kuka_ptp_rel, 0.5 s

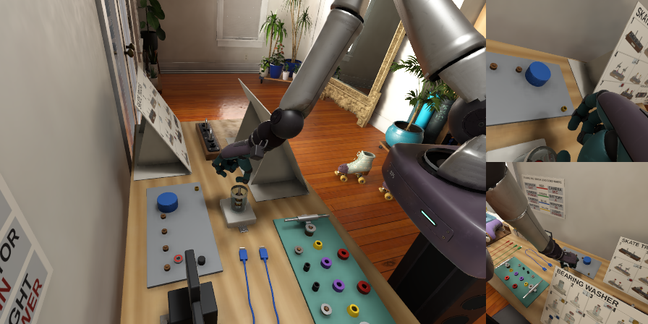R joints 56 53 32 120 27 -31 -48, 474 -195 114, 3 -2 -100, 90 -43 3, 15, tips 17 26 107, 17 68 108, 6 44 74, -10 40 65, -22 40 58. Torso joints 802. Base. Camera 497 379 562, -7 -83 -56, -100 3 8

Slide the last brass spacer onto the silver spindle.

PTP_REL {A1 -9.40, A2 12.96, A3 -6.62, A4 -20.64, A5 13.02, A6 -0.29, A7 -2.18}
GRIP(15.6)
SET_ring({ring_x 0.0, ring_y -0.2, ring_z 1.2})
SET_torso({t1 1.6})
